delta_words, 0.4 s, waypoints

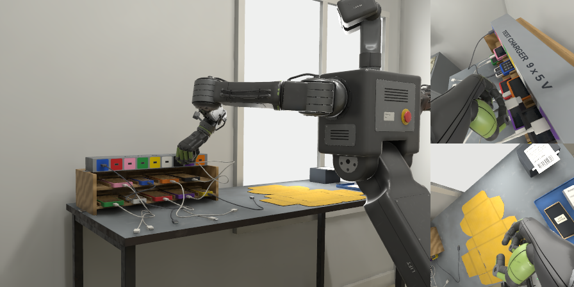R 550 38 1874, -72 42 -55, -5 77 64, 8, tips 17 30 107, 18 64 108, 6 44 74, -10 40 66, -21 39 59. L -108 155 1548, -9 97 24, 80 -7 59, 0, tips 18 -40 106, 20 -49 107, 7 -46 62, -10 -44 55, -22 -42 50. Base. Camera 303, 0 5 100, 100 -1 0

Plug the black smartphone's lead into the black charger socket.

R right 0 open 1t500500500i500500500m500500500r500500500l500500500 L left 5 away 9 tipaway 4 tipright 2t501489494i502510493m500500500r500501501l500500500 B500500500
